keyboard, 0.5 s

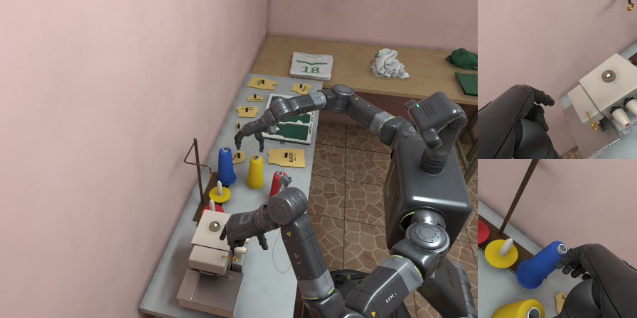R 40 913 1083, -3 100 1, -98 -3 20, 78, tips 14 0 124, 21 93 126, 4 93 126, -12 94 122, -27 92 108. L 7 781 539, 0 100 0, 97 0 -25, 72, tips 15 12 123, 15 -105 124, 6 -43 74, -10 -40 66, -21 -39 59. Base. Camera 1127, 0 67 74, 100 1 0

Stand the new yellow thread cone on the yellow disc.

R> d18 f5 s3 e2 l1
